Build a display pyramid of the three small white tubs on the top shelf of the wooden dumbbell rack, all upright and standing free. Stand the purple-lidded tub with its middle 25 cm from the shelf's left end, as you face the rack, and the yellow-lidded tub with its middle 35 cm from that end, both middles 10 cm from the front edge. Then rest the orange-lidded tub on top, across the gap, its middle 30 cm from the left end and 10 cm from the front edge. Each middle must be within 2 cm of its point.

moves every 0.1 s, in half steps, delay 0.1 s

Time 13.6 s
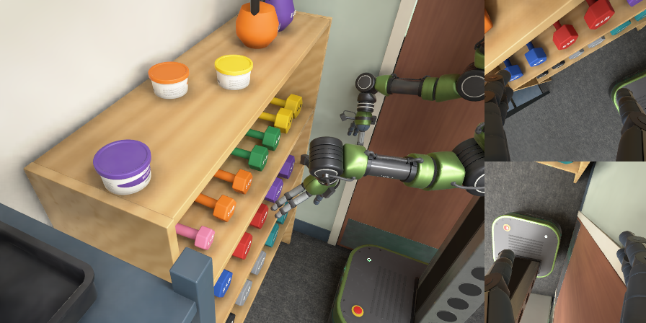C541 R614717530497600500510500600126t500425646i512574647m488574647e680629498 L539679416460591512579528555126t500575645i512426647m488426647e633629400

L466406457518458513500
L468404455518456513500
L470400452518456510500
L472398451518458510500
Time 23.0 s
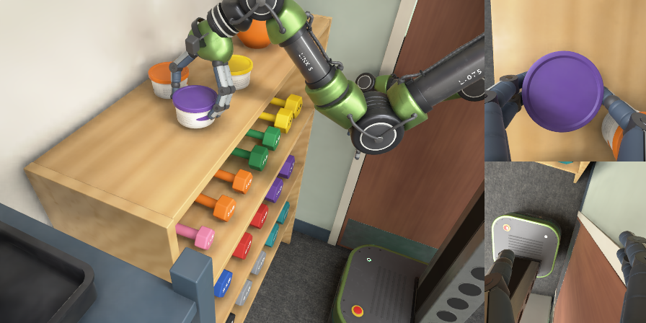C541 R614717530497600500510500600126t500425646i512574647m488574647e680629498 L477595406472593474414488549077t500547646i512453647m488453647e569606405

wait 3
L504498501
L504502501
L504504501
L503504500
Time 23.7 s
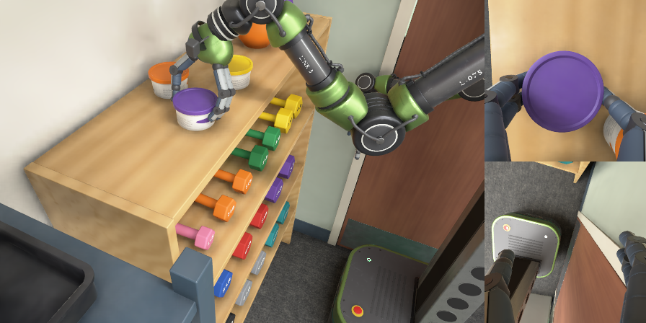C541 R614717530497600500510500600126t500425646i512574647m488574647e680629498 L477596406472593474414488549076t500547646i512453647m488453647e570606405

L503498500
hold
hold
hold
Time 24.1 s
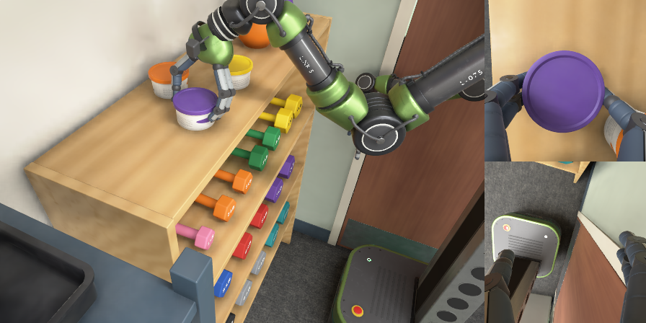C541 R614717530497600500510500600126t500425646i512574647m488574647e680629498 L477596406473593474414488549076t500547646i512454647m488454647e570606405

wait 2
L503500500t500494500i500506500m500505500
L503502500t500498500i500502500m500502500
Lt500501500i500499500m500499500
L503502500t500502500i500498500m500498500
Lt500503500i500497500m500497500
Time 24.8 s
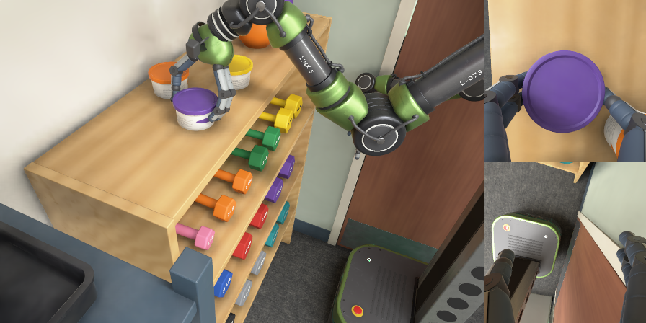C541 R614717530497600500510500600126t500425646i512574647m488574647e680629498 L477597406473593474414488549080t500549646i512452647m488452647e570606405

Lt500504500i500496500m500496500
Lt500512500i500488500m500488500
L503498500t500518500i500481500m500481500
Lt500516500
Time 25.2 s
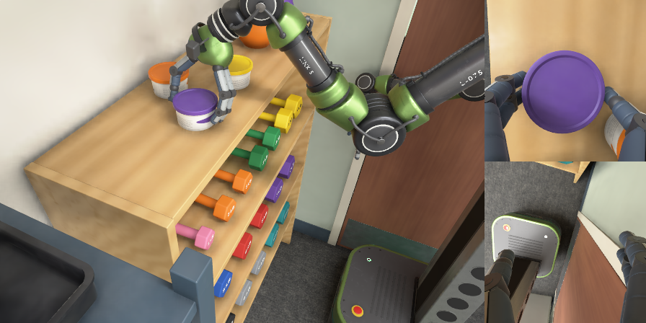C541 R614717530497600500510500600126t500425646i512574647m488574647e680629498 L477597406472593474414488549103t500561646i512440647m488440647e570607405

hold
hold
L501500499
hold
hold
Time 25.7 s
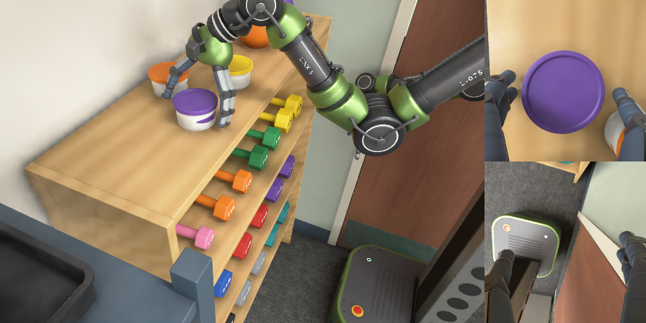C541 R614717530497600500510500600126t500425646i512574647m488574647e680629498 L477597405472593474414488549121t500570646i512432647m488432647e570607405

hold
L504482501
L506462503
L509436514500502500500
L516422527500506500500
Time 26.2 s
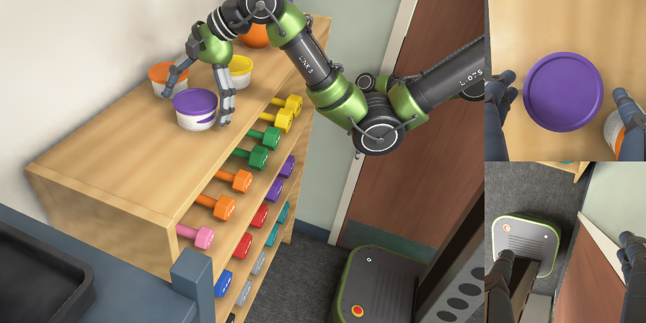C541 R614717530497600500510500600126t500425646i512574647m488574647e680629498 L477594406472593474414488549121t500570646i512432647m488432647e568605406

L529426555500516500500
L540440579501528499500
L548462594501536499500
L551480596501540499500
